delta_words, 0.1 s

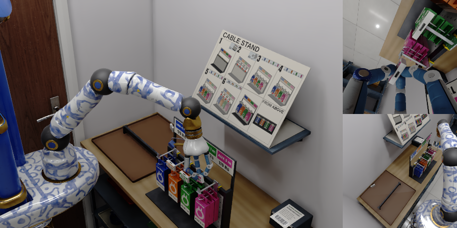R 104 988 1143, 15 96 -24, 82 2 58, 7, tips 0 -16 145, 7 6 143, -7 6 143. Base. Camera 1290, 0 54 84, 100 0 0

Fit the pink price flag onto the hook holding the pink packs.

R down 10 away 1 tipaway 1 close 7t500506497i497496498m503496498
